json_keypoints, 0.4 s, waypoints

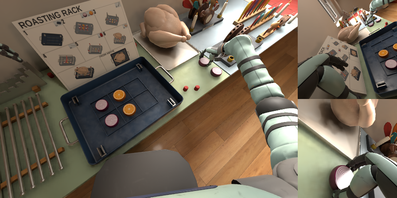R 645 -398 19, 0 0 -100, 97 26 0, 52, tips 13 8 104, 18 74 106, 3 72 105. L 438 364 255, -4 -19 -98, -77 64 -9, 80, tips 13 7 104, 18 -86 105, 3 -85 105. Base. Head -6 50. Camera 174 -8 514, 46 -7 -89, -11 -99 2
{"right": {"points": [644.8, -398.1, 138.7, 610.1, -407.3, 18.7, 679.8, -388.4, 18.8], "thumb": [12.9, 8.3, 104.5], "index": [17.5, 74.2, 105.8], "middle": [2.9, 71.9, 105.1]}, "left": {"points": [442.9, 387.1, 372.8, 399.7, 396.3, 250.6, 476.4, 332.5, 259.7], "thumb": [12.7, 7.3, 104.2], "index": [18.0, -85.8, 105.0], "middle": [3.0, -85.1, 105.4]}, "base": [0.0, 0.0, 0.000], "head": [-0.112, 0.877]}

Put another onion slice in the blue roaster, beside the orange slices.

{"right": {"points": [643.4, -395.8, 156.7, 616.8, -402.8, 36.6, 670.0, -388.1, 36.7], "thumb": [13.0, 22.8, 103.4], "index": [17.5, 66.0, 105.7], "middle": [3.3, 64.0, 104.0]}, "left": {"points": [443.5, 386.7, 372.9, 400.3, 395.8, 250.6, 476.7, 332.3, 259.6], "thumb": [12.7, 7.4, 104.7], "middle": [3.1, -85.3, 105.4]}, "base": [0.0, 0.1, 0.000]}
